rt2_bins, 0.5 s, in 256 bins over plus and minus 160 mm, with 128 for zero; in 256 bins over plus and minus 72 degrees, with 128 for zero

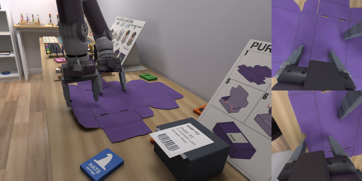R 363 -25 32, 5 0 -100, 100 1 5, 80. L 497 54 20, 1 -53 -85, -100 -2 0, 89. Base. Camera 267 -589 318, 42 81 -40, 90 -44 6

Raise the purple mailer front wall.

0 130 128 119 128 128 128 38 128 128 128 128 128 128 11 128 128 128
